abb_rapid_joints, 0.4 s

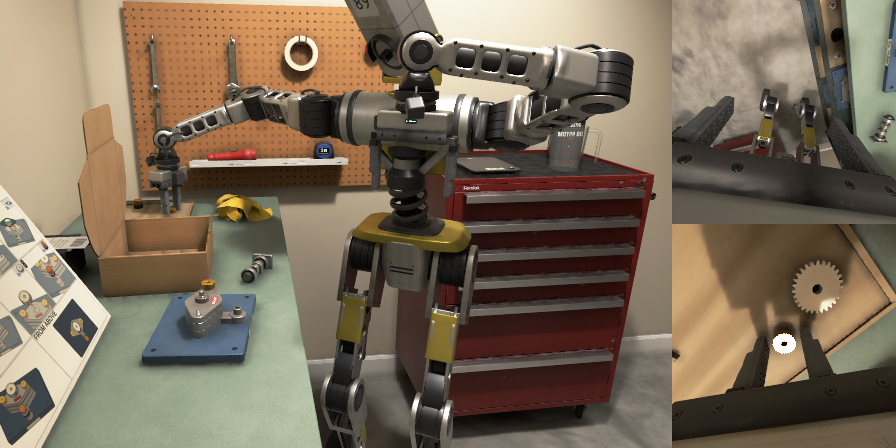R joints 86 126 -110 69 -78 69 -148, 11 -718 25, 0 0 -100, -100 4 0, 37. L joints 114 33 -91 102 -68 97 -109, 402 103 267, 0 0 -100, 0 -100 0, 110. Torso joints 424. Base. Camera 1230 305 472, -88 -36 -31, -38 93 1
T_ROB_R: MoveAbsJ [85.5,125.8,-110.2,68.7,-78.1,68.9,-147.7], vmax, fine, tool0;
T_ROB_R: g_MoveTo 36.6;
T_ROB_L: MoveAbsJ [114.0,32.5,-91.5,102.0,-67.8,96.9,-109.3], vmax, fine, tool0;
T_ROB_L: g_MoveTo 110.0;
Set_torso [424.2];
Set_base [0.0,0.0,0.0];

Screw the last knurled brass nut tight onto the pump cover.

T_ROB_R: MoveAbsJ [85.5,125.9,-110.2,68.9,-78.1,68.8,-147.8], vmax, fine, tool0;
T_ROB_R: g_MoveTo 16.6;
